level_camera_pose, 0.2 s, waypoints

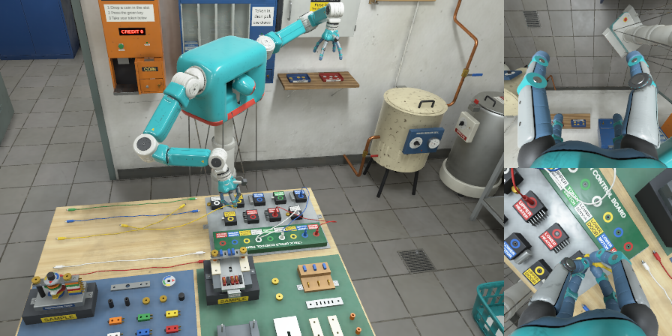R -24 1115 1227, 32 93 -18, -91 26 -32, 1, tips 0 0 121, 12 0 121, 0 14 121, -6 0 125. L 413 734 1945, 0 100 0, -59 0 -81, 126, tips 0 73 123, 73 0 123, 0 -73 123, -73 0 123. Base. Camera 1267, 3 60 80, 100 -4 0
R494779557532593482409526468001t500500500i500500500m500500500r500500500 L603683736500600500441500419126t500500500i500500500m500500500r500500500 B500500500

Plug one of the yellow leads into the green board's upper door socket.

R515779551526588459421495439000t500522482i470500476m500470477r537500465
